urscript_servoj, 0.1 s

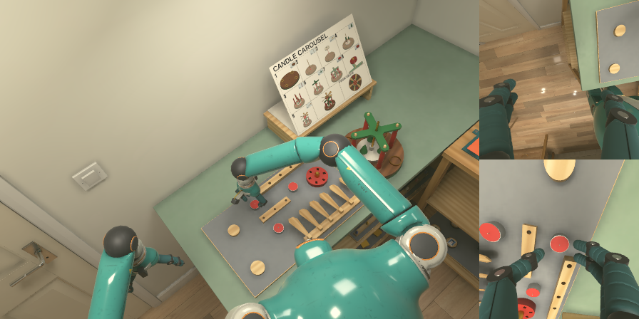R joints 115 18 -106 70 114 -68 37, 486 57 70, 2 -6 -100, 86 51 -1, 44, tips 0 -31 145, 12 30 147, -12 30 147. L joints 115 117 -76 121 -61 108 -58, 270 418 314, 1 1 -100, 0 -100 -1, 126, tips 0 75 145, 12 -74 147, -12 -74 147. Torso joints 477. Base. Camera -161 193 1286, 56 -11 -82, -38 -92 -14
servoj([2.0074, 0.3135, -1.8424, 1.2181, 1.9973, -1.1945, 0.6402]) # right
rq_move(165) # right
set_thumb([0.000, -0.031, 0.145]) # right
set_index([0.012, 0.030, 0.147]) # right
set_middle([-0.012, 0.030, 0.147]) # right
servoj([2.0127, 2.0470, -1.3309, 2.1062, -1.0647, 1.8888, -1.0072]) # left
rq_move(0) # left
set_thumb([0.000, 0.075, 0.145]) # left
set_index([0.012, -0.074, 0.147]) # left
set_middle([-0.012, -0.074, 0.147]) # left
set_torso([0.477])
set_base([0.000, 0.000, 0.0000])

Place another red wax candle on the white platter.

servoj([1.9844, 0.3088, -1.8502, 1.2139, 1.9796, -1.1774, 0.6404]) # right
set_middle([-0.012, 0.031, 0.146]) # right
set_base([0.000, 0.000, -0.0001])
